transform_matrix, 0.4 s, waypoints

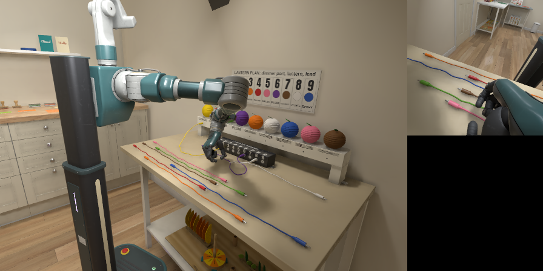R 266 -405 62, -10 -44 -89, -96 29 -3, 14, tips 17 26 107, 17 67 108, 6 44 74, -10 40 66, -21 39 59. Base. Camera -526 -763 442, 84 47 -29, 49 -87 2
matrix: -0.270 -0.957 -0.104 0.266 -0.851 0.288 -0.438 -0.405 0.450 -0.030 -0.893 0.062; gripper: 0.014; thumb: 0.017 0.026 0.107; index: 0.017 0.067 0.108; middle: 0.006 0.044 0.074; ring: -0.010 0.040 0.066; little: -0.021 0.039 0.059
base: 0.000 0.000 0.000

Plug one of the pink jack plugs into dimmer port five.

matrix: -0.328 -0.929 -0.171 0.241 -0.829 0.370 -0.420 -0.424 0.453 0.004 -0.891 0.039; ring: -0.010 0.041 0.065
base: 0.000 -0.001 0.000
